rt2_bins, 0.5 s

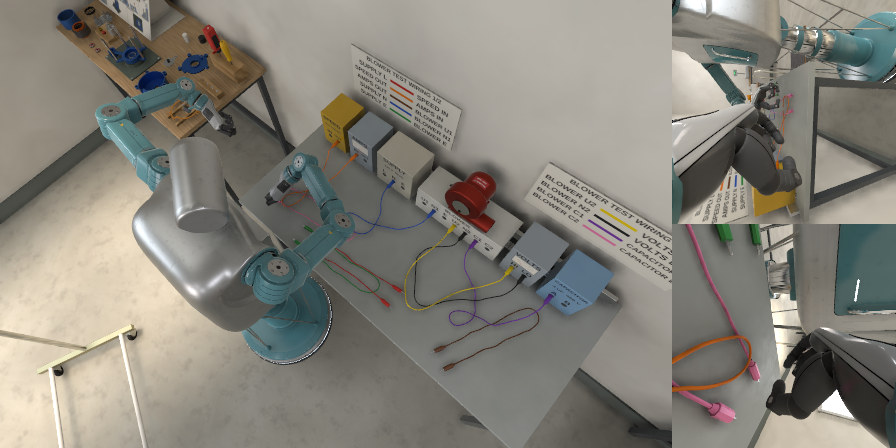R 293 151 52, -11 64 -77, -99 -16 0, 13, tips 17 27 106, 18 66 108, 7 44 74. L 381 432 139, 58 -28 -77, 43 90 0, 13, tips 17 -27 107, 17 -67 108, 7 -44 74. Base. Camera 24 -628 1358, 23 35 -91, 68 -72 -11

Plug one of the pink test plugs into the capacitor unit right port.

0 128 128 120 128 128 126 220 128 128 128 128 128 128 128 128 128 128 128 128 128 128 128 220 128 128 128 128 128 128 128 128 128 128 128 128
